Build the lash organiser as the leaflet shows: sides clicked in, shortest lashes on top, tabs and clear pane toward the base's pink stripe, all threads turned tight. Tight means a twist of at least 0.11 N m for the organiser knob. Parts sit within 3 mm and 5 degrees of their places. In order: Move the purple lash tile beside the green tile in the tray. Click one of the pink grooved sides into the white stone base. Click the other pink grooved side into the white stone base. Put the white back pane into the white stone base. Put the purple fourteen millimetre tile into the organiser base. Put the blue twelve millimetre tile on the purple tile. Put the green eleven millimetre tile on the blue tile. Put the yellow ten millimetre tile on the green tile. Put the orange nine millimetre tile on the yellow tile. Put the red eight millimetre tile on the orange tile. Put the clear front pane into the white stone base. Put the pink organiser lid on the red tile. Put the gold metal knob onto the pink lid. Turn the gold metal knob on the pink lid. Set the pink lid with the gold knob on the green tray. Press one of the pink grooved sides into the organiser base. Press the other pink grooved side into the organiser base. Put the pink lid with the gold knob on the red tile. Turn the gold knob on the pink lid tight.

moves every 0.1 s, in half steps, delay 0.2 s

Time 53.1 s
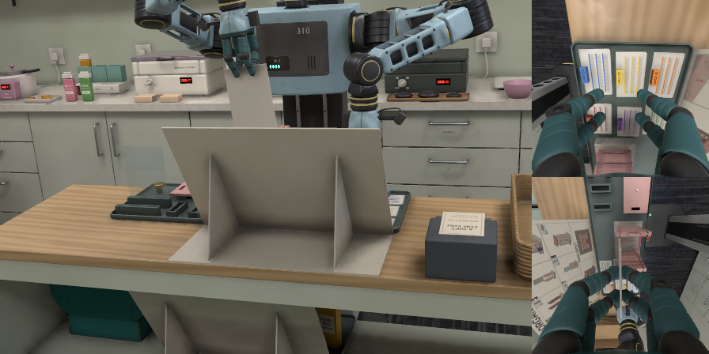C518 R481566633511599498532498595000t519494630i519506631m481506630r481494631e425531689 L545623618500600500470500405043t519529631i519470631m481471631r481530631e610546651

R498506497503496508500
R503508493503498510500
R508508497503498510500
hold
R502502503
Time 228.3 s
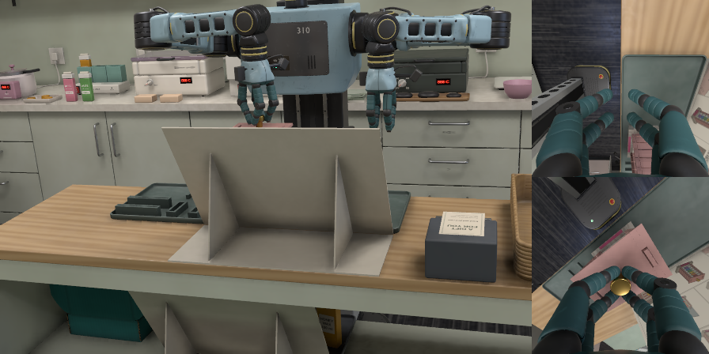C518 R487595640499600500558500418000t519493632i519509632m481508633r481492632e424545684 L558604640500600500469500405020t519518631i519482631m481483631r481517631e628558669

Rt500518490i500476486m500474484r500525485
R500502503500508500500t500521487i500471481m500469479r500530480
R498500504500544500500t499526482i500462470m500461468r500539469
R498500504500586500500t499529479i500459464m500458463r500542463
R500500503499616498500
R500500503499628498500e501482504
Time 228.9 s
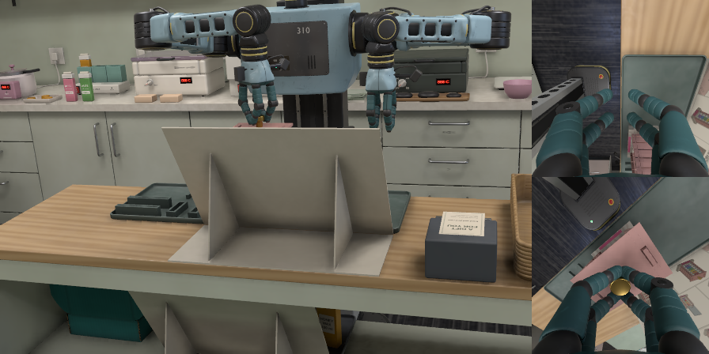C518 R487595640499600500546500411000t519497630i519506631m481505631r481495631e424545684 L558604640500600500469500405020t519518631i519482631m481483631r481517631e628558669

R500500503499632498500
R500500503500632500500
R498500501500632500500
R498500501500632500500
R498500504500634500500
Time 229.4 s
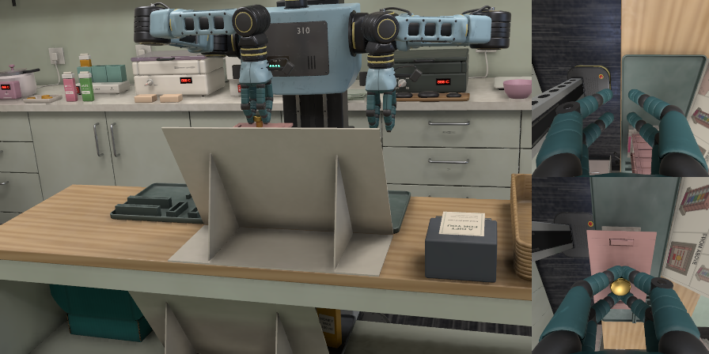C518 R487595640500600500454500411000t520497630i519506631m481505631r481495631e424542685 L558604640500600500469500405020t519518631i519482631m481483631r481517631e628558669

R498500504500634500500
R500500503498632501500
R500500503498632501500e505480504
R497500502498632501500
R497500502500632500500
